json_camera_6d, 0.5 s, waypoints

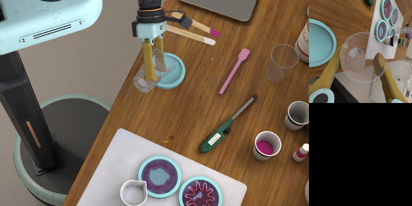R 2 -80 1233, 8 94 34, -34 35 -87, 57. Camera 1189, 4 -42 -91
{"arm": {"position": [0.002, -0.080, 1.233], "rotation": [0.935, 0.047, -0.351, -0.344, 0.348, -0.872], "gripper": 0.057}}

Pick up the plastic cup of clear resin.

{"arm": {"position": [-0.010, -0.098, 1.251], "rotation": [0.968, 0.064, -0.243, -0.250, 0.348, -0.904], "gripper": 0.056}}
